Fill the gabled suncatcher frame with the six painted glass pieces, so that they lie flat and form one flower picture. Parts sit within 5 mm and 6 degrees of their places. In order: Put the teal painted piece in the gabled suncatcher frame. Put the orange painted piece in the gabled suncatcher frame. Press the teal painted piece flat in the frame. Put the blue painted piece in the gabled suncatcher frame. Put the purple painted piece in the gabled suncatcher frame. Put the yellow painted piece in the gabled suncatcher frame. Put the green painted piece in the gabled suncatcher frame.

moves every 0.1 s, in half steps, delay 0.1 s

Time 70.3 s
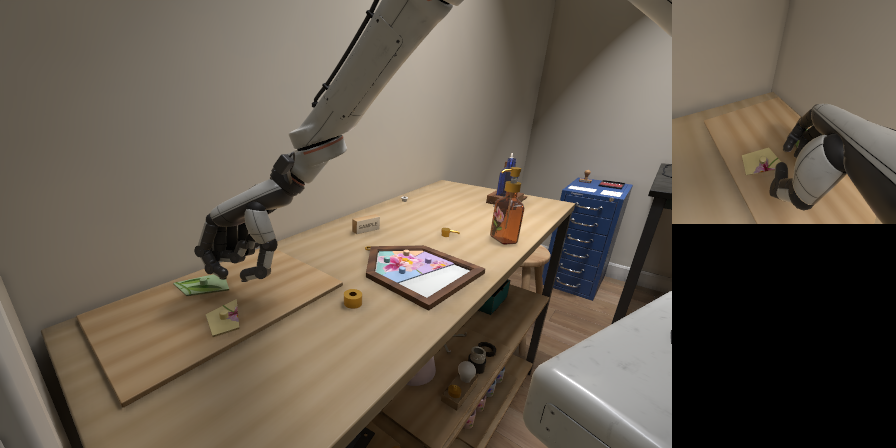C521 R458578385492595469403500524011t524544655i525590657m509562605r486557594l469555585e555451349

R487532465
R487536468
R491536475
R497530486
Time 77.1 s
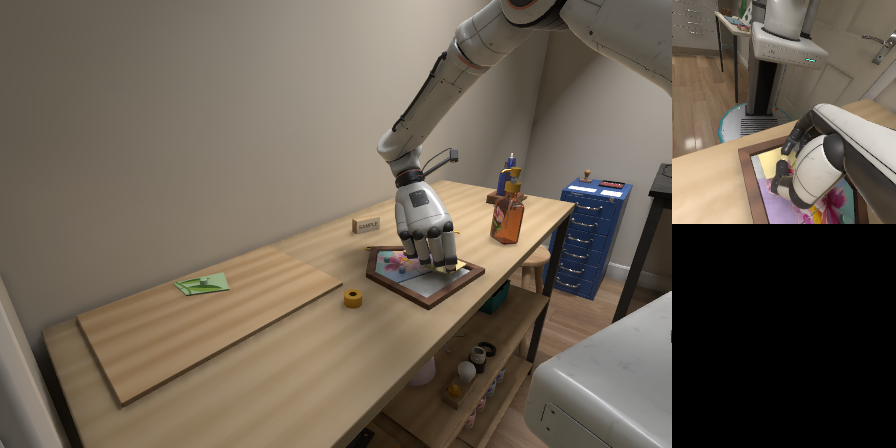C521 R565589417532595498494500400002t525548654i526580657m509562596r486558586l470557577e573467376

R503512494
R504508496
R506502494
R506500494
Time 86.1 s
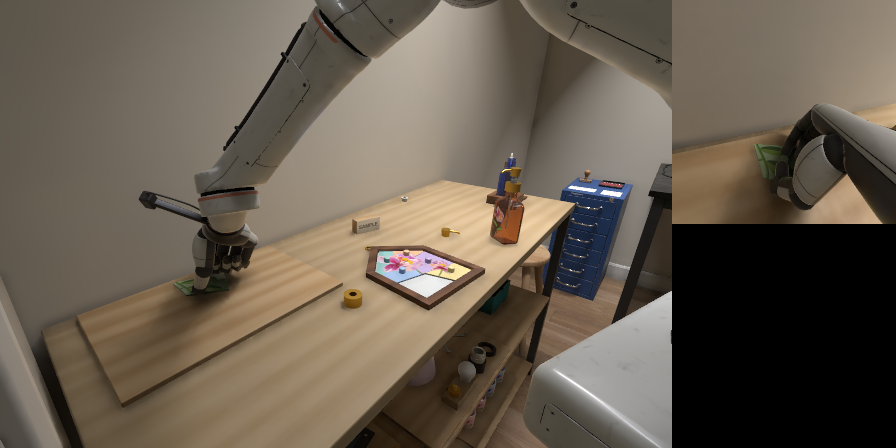C521 R435591406466594498493500600003t525547654i526580656m509562604r486557593l470555584e535466339

Rt500504499i501496498m500500495r500500496l501501496
Rm500500496r500500496l501501496
Rm500500496r500500496
Rt500503500i500497499m500500496r499501496l500501497
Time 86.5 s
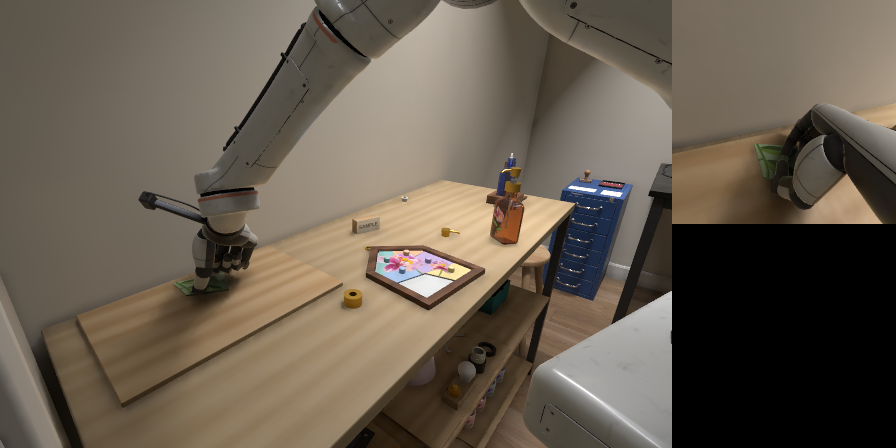C521 R435591406466594498493500600001t525548653i526579656m509562598r486557587l470557578e535466339

R503498500m500500496r499501496l500501497
R503494500t500502500m500501497
R504482499r500502498
R504468499i500498499m500500501r500501501l500500501
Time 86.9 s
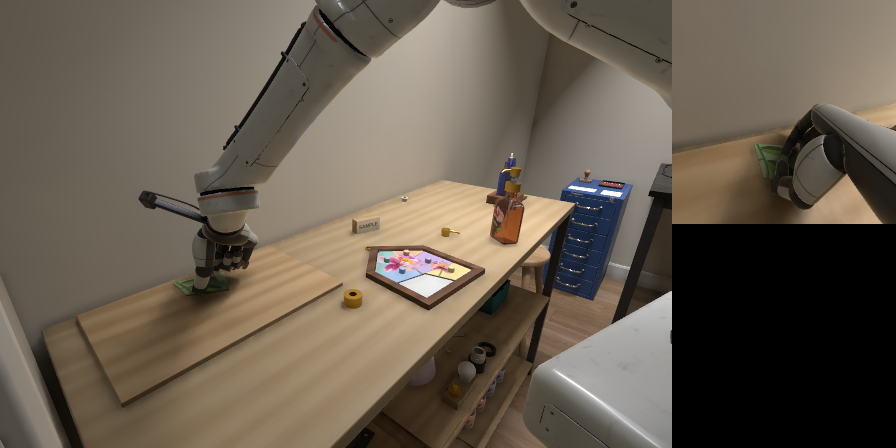C521 R435591406466594498493500600002t525548654i526579657m509563593r486558583l470558575e535466339

R507450498501500501500m500500502l500499502
R518438498500496503500m500500503r500500502
R547444500499478501500
R576458504500458500500
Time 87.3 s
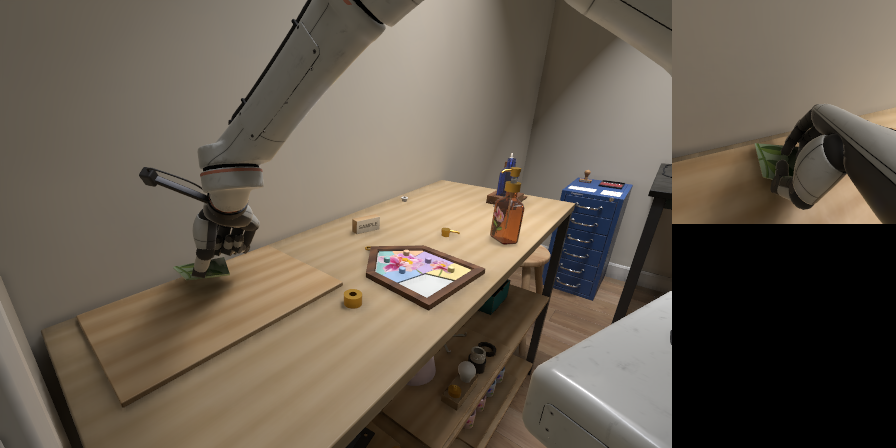C521 R437580406465594497490499599002t525548654i526580657m509562595r486559585l469557577e539460337

R595476505499446499500
R599488501497438500500
R599496501497436500500
R600502499497436500500
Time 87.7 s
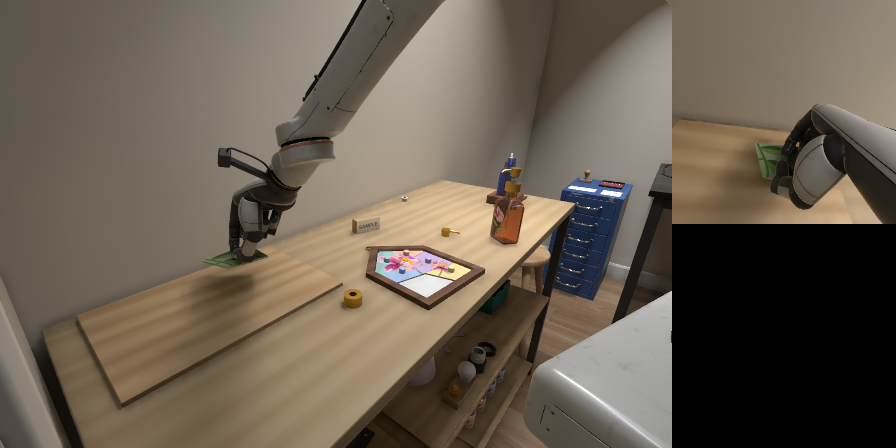C521 R456575406470594484450499587002t525548654i526580657m509562596r486559585l469557577e554447342

R599504495496436501500
R595502497497436503500
R593500498499434501500
R589500500499434501500
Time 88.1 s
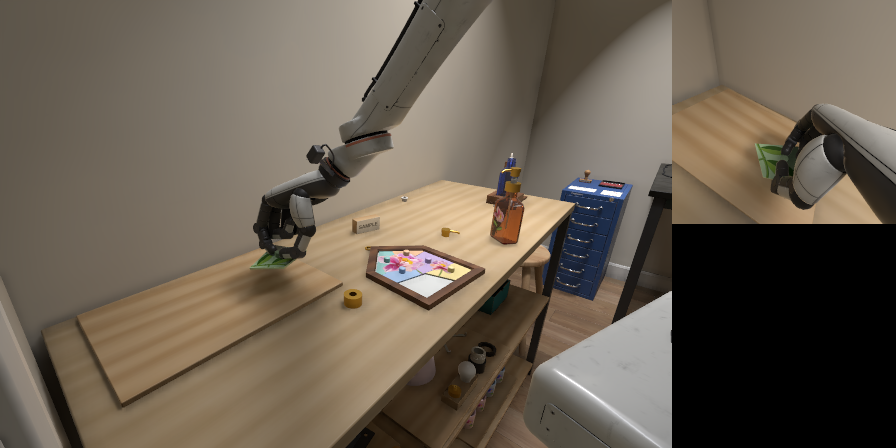C521 R477576405480594472416498555002t525548654i526580657m509562596r486559585l469557577e565445350

R585500498501434501500
R579500498504434501500
R574500499506434500500
R568500499506436497500
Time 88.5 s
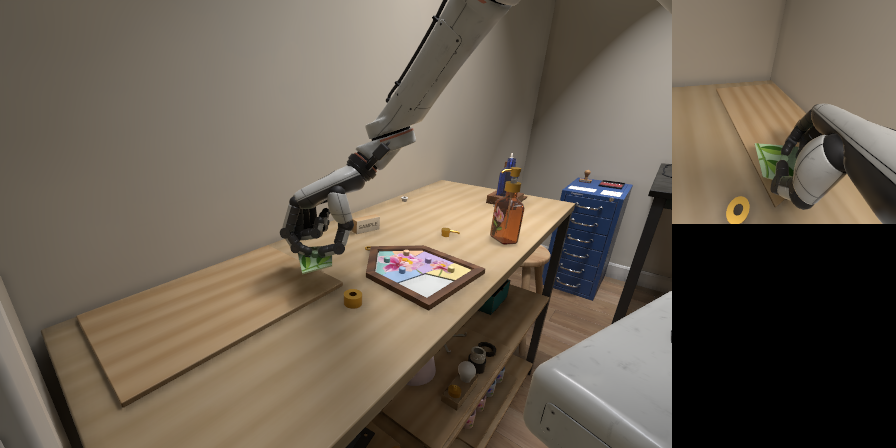C521 R495576405494595469400496509002t525548654i526580657m509562596r486559585l469557577e571448359

R566500497507434496500
R562498496508434497500
R559498496508434497500
R558500497508436494500
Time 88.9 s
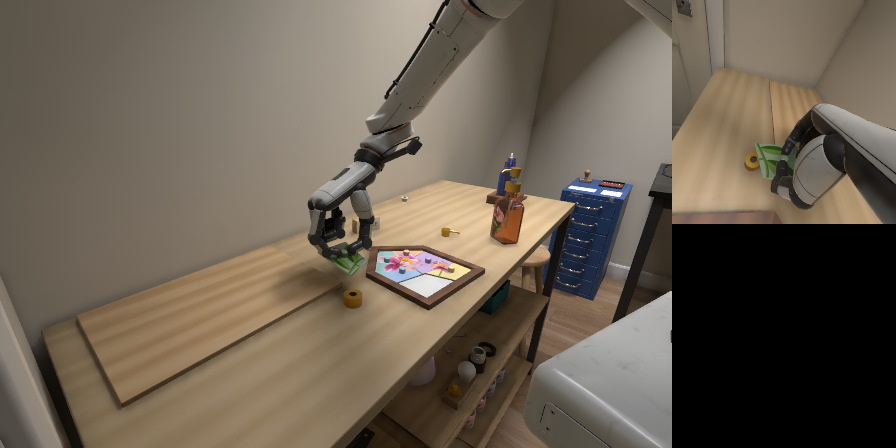C521 R509576404509597477408499460002t525548654i526580657m509562596r486559585l469557577e572453364

R555500497507436493500
R554500496504434493500
R554500493503434491500
R552500495503434491500
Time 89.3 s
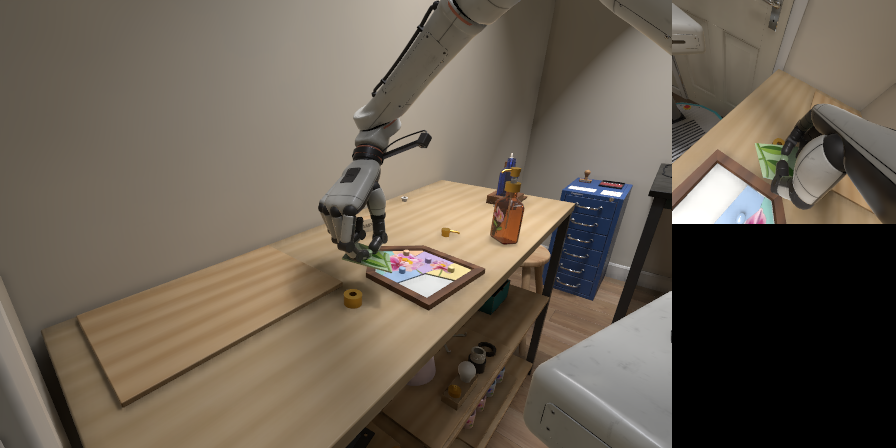C521 R521576404520597490437505422002t525548654i526580657m509562596r486559585l469557577e569456365

R552500498501434490500
R552502495498434490500
R554504496496436487500
R554506496493438487500
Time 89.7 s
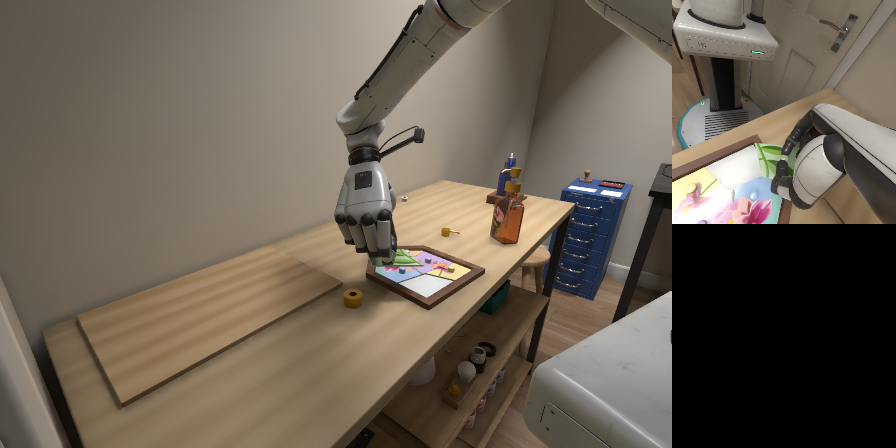C521 R534576404529596504487507401002t525548654i526580657m509562596r486559585l469557577e564458364

R554508496490440487500
R551512496490446487500
R547524498493460493500
R541536498496474496500
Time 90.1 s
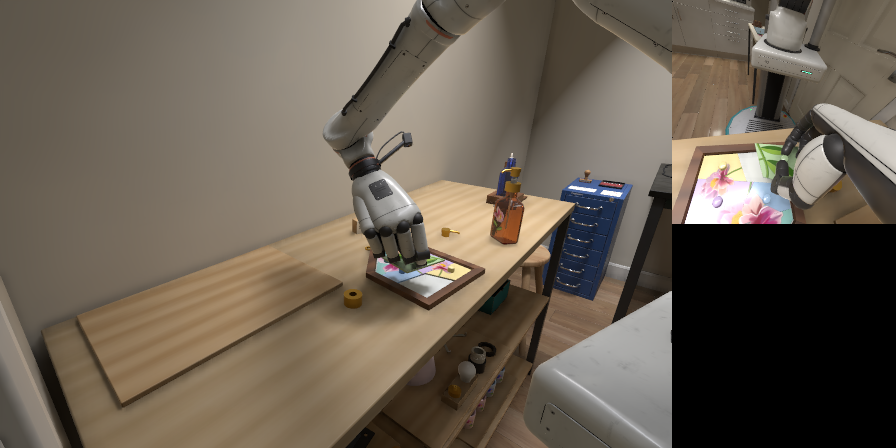C521 R544579404533594509524501403002t525548654i526580657m509562596r486559585l469557577e561459363

R527534498499486499500
R510526498
R501516499
R501508499
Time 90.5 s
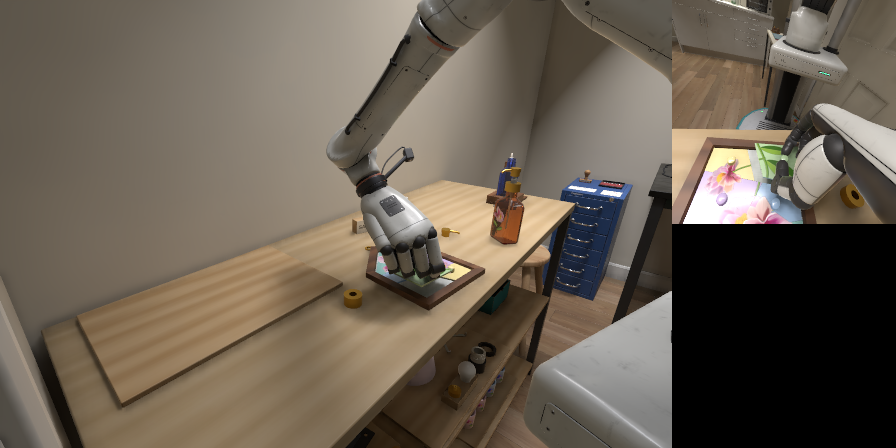C521 R549586404532594510532499405002t525548654i526580657m509562596r486559585l469557577e560461363

R501502499
hold
R501500499
hold
hold
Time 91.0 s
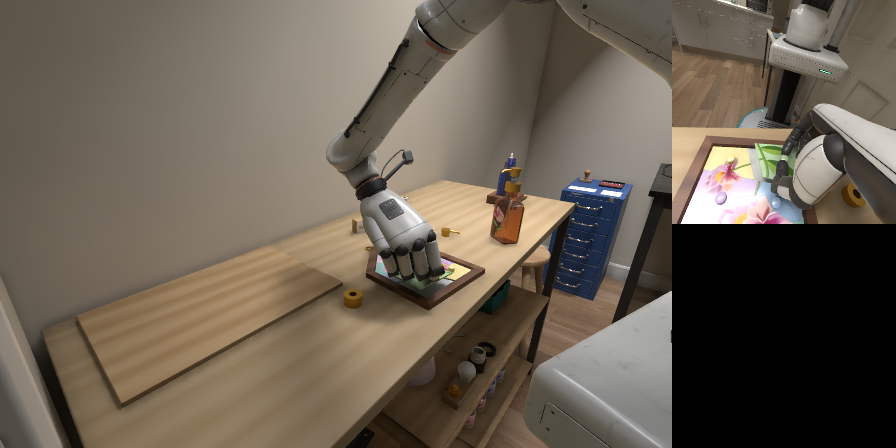C521 R548587404532594511532500405002t525548654i526580657m509562596r486559585l469557577e559461364

hold
R509498503482500499500
R513498507466498498500
R514504511463496498500
R513508507469498498500
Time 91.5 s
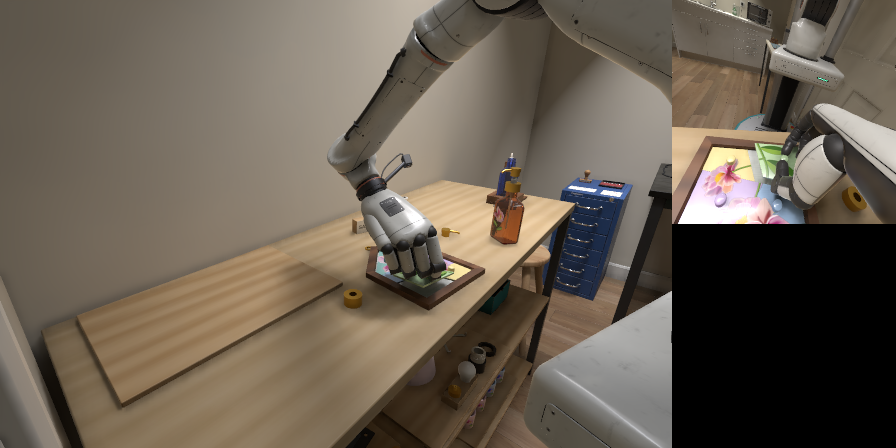C521 R550587404533594496533484407002t525548654i526580657m509562596r486559585l469557577e559470370

R509512503482500499500
R504512501
R503508503
R501502504
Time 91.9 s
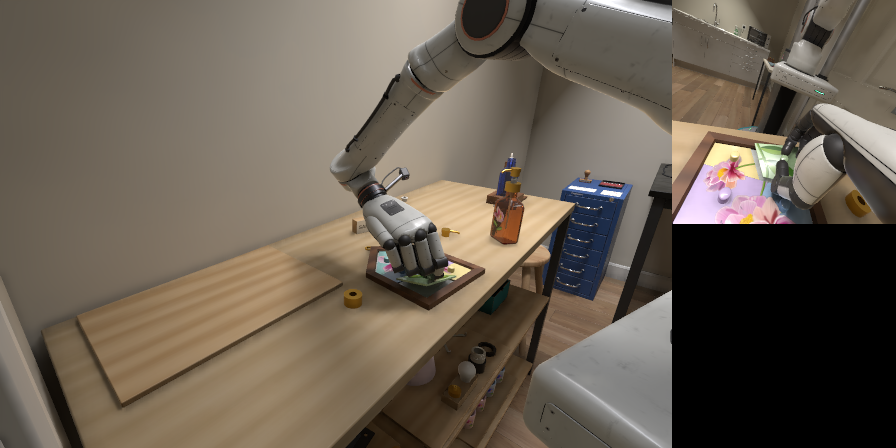C521 R551589405534593485533473410002t525548654i526580657m509562596r486559585l469557577e559476373

R502498507
R502498507503498500500
R501504501514500500500
R501508493526500502500
